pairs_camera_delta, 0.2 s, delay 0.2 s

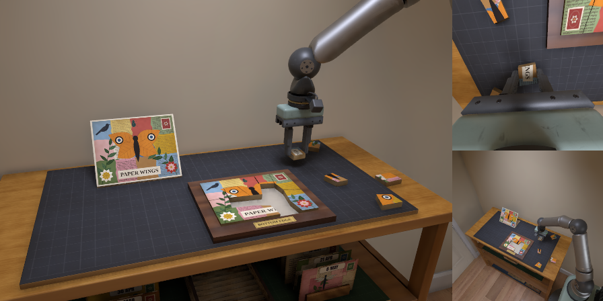R 185 -3 1001, -1 92 39, -95 11 -29, 39. Base. Camera 449, 1 -92 -40

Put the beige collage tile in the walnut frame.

position x=-23 y=+19 z=-76 rotation rx=+0.1 ry=+25.6 rz=+11.0 grip=-2
